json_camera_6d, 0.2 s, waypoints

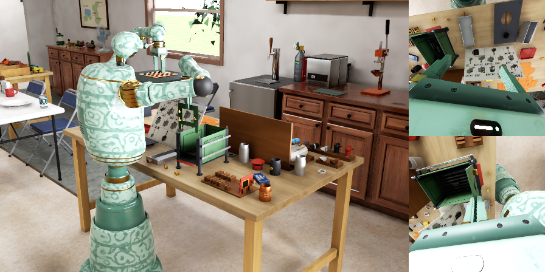R -81 -150 2141, 0 95 30, -64 23 -73, 3. L -248 -370 2348, 0 95 31, -41 -28 87, 110. Base. Camera 872, 0 -95 -31
{"right": {"position": [-0.081, -0.150, 2.141], "rotation": [0.767, 0.196, -0.611, -0.641, 0.233, -0.731], "gripper": 0.003}, "left": {"position": [-0.248, -0.370, 2.348], "rotation": [-0.910, 0.128, -0.393, -0.414, -0.281, 0.866], "gripper": 0.110}, "base": [0.000, 0.000, 0.000]}

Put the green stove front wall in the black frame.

{"right": {"position": [-0.081, -0.140, 2.142], "rotation": [0.767, 0.202, -0.609, -0.641, 0.238, -0.729], "gripper": 0.000}, "left": {"position": [-0.248, -0.370, 2.347], "rotation": [-0.911, 0.129, -0.393, -0.413, -0.281, 0.866], "gripper": 0.110}, "base": [0.000, 0.000, -0.001]}
